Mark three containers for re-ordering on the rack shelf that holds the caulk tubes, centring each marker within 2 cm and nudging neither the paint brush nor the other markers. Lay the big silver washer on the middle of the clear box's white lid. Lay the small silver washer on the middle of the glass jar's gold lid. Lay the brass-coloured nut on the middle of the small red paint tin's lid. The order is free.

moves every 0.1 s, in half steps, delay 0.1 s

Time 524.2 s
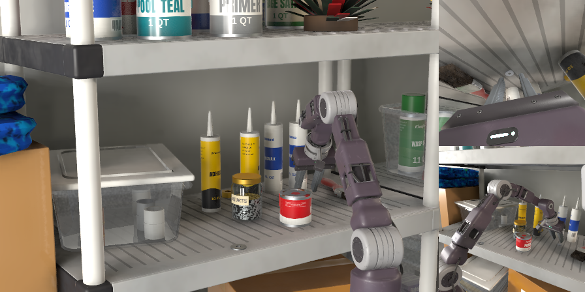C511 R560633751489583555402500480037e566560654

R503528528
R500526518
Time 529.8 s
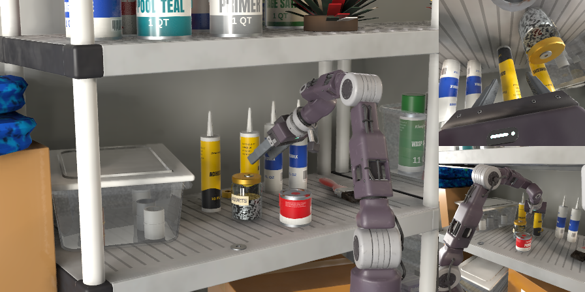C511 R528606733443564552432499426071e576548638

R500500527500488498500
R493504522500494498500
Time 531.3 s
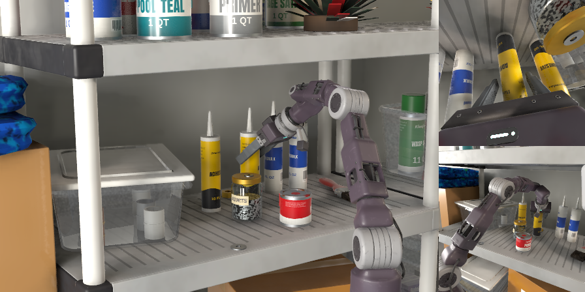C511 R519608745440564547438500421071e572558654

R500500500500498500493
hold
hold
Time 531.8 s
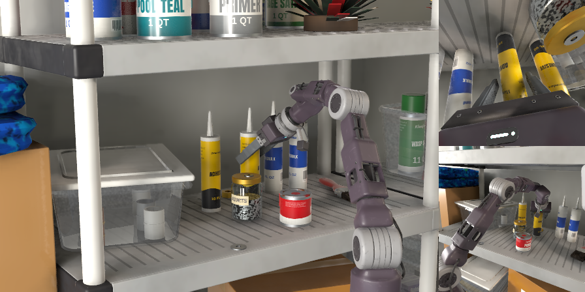C511 R519608745439564547439500421071e573559654

R502500500500500500493
hold
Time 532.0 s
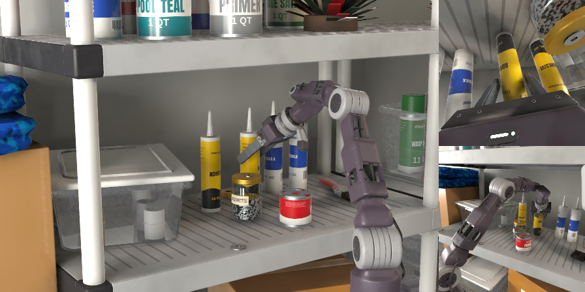C511 R519608745439564547439500421064e573559654

R500500500500500500493
hold
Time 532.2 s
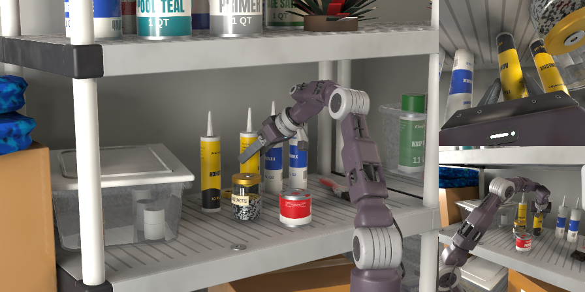C511 R519608745439564547439500421057e573558654

R500500500500500500493
hold
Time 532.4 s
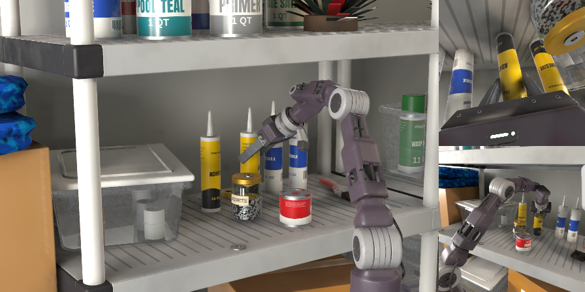C511 R519608745439564547439500421053e573558654

R500500500500500500493
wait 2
R493496489
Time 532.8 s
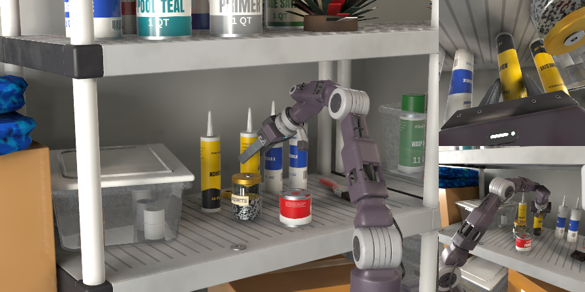C511 R519608745439564547439500421053e573558654

R486494477
R482494465
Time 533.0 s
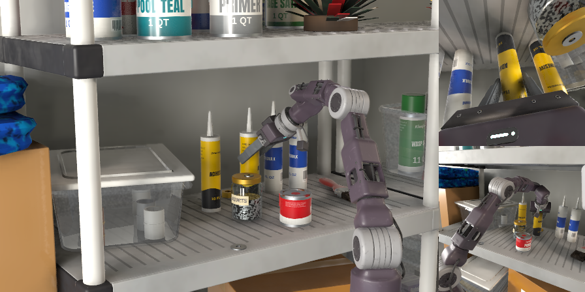C511 R518608744439565547439500421053e573558653

R481496463
R482498465
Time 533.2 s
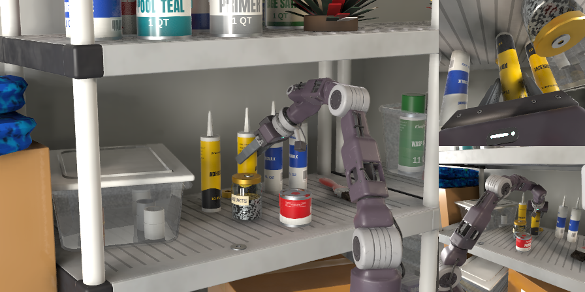C511 R517608740439564547439500421053e572556651

R483504471500500500518
R490504484
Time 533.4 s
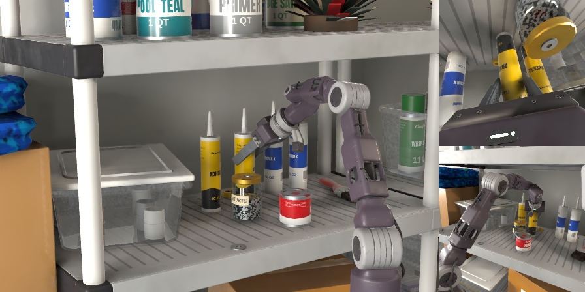C511 R515608737439564547439500421053e572554648

hold
hold
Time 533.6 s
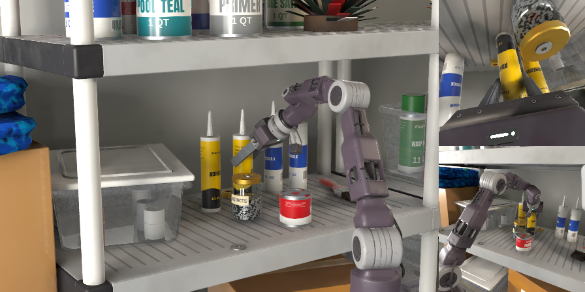C511 R514608736440564547439500421058e571553646

hold
hold
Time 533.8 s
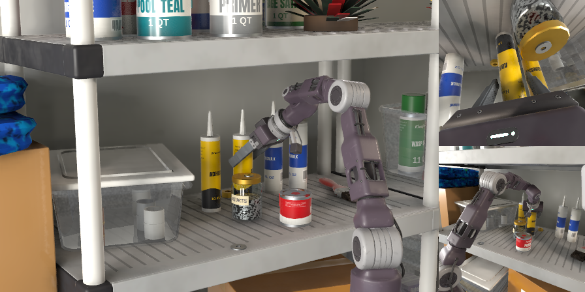C511 R514608736440564547439500421071e571553646

hold
hold
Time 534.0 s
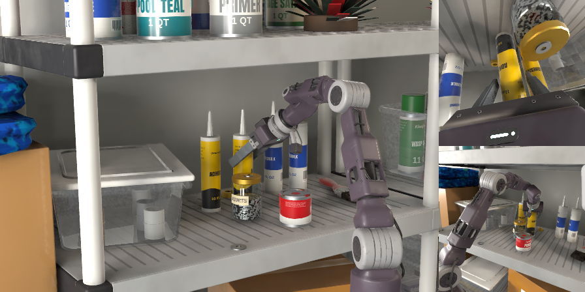C511 R514608736439564547439500421071e571553646

R519494485
R538490470
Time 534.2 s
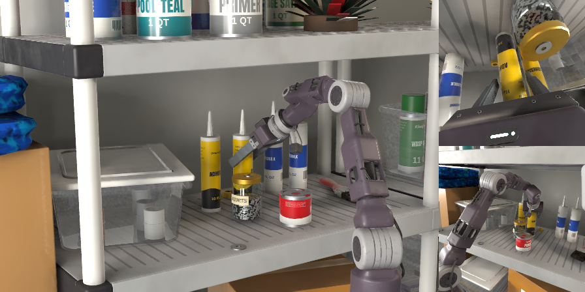C511 R514608735439564547439500421071e571553646

R549486464
R548488468500498502500
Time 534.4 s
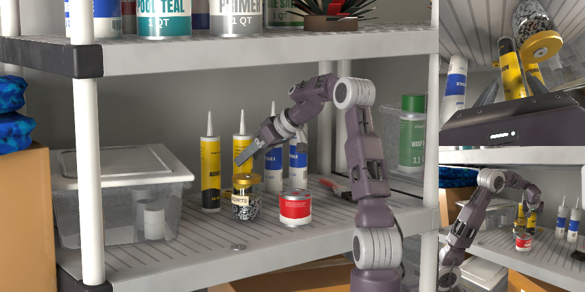C511 R518607732439564547439500421071e573551643

R553496492503494503500
R558508519504488507477
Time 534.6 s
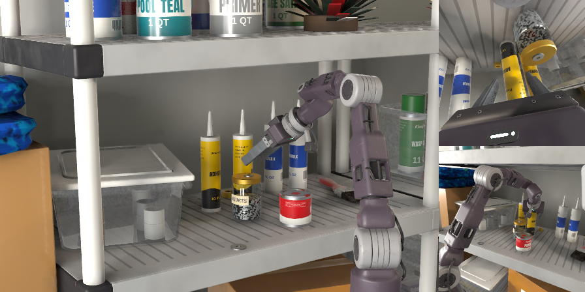C511 R523606729439563547439500421071e576549640

R557528550506482509500
R547546569508478508500
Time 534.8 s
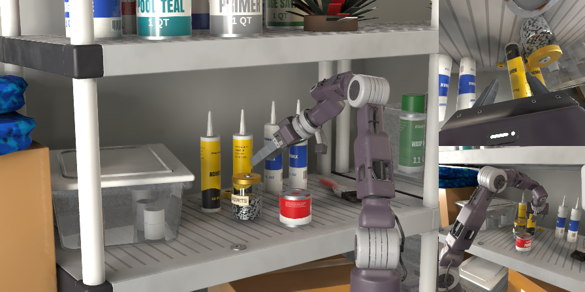C511 R529607732435561545443500418071e581550641

R519560580508480508500
R490568580506484509500
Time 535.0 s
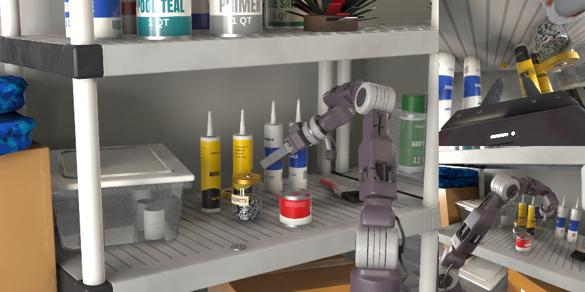C511 R533612739430558542450501414048e586556650

R455566578504488509500
R433558571504494507500
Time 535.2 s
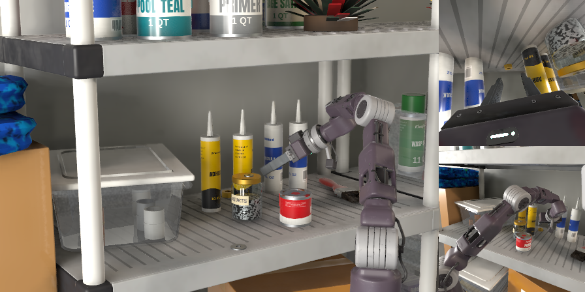C511 R531619747426555538455501411048e589564660

R416548563501496506500
R414538555501498504500
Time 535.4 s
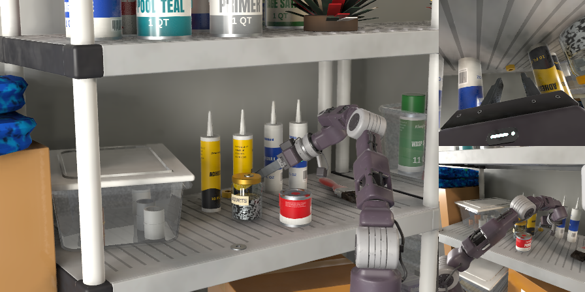C511 R524624754424553537457500410048e586574668

R420530545500498502500
R432524534
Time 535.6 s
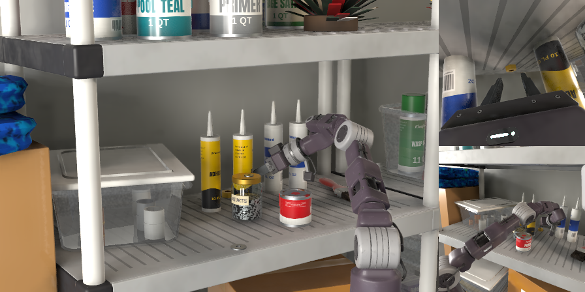C511 R516628759422552536458500409048e580582674

R448518525500500502500
R463514517
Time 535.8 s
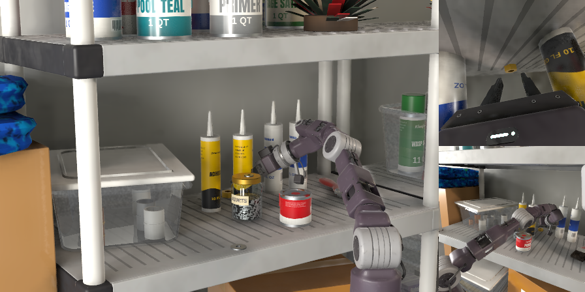C511 R510630762422552535459500409048e573589677

R480508511
hold
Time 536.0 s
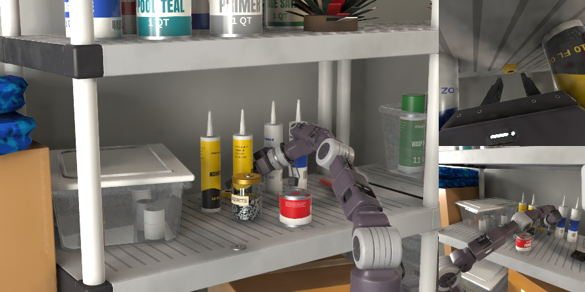C511 R507631764422552535459499409048e569593679

hold
R498500500
hold
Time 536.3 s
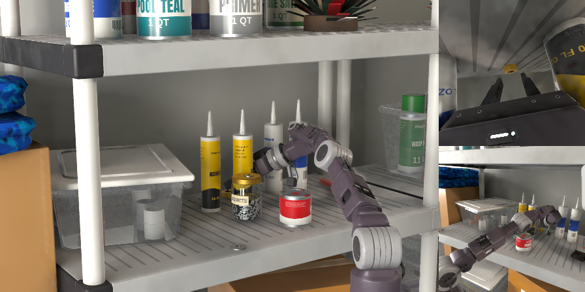C511 R507631764422551535458500409048e569594679

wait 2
R489510505
R480522509
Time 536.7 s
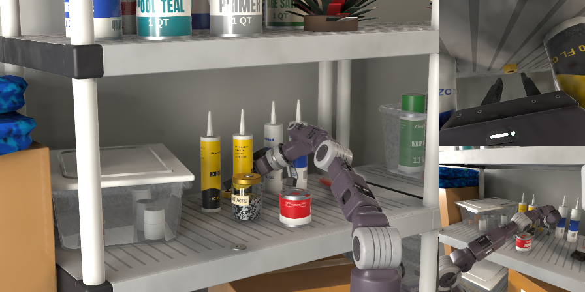C511 R507631764422551536458500409048e568594679

R481532507
R493530504
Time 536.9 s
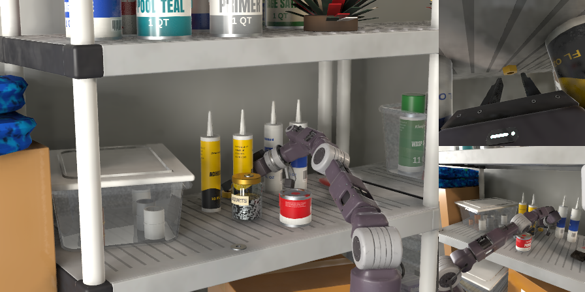C511 R504633765422551535459500409048e566597680

R498520500
hold
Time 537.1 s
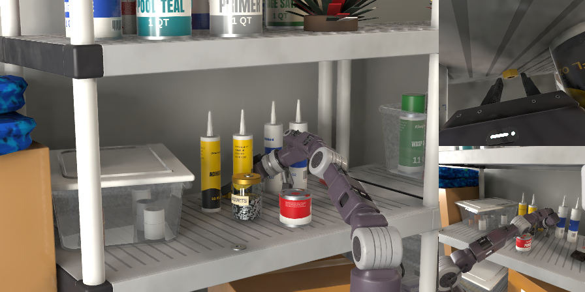C511 R504636765422551535458500409048e566599681

hold
R500500502500498500460
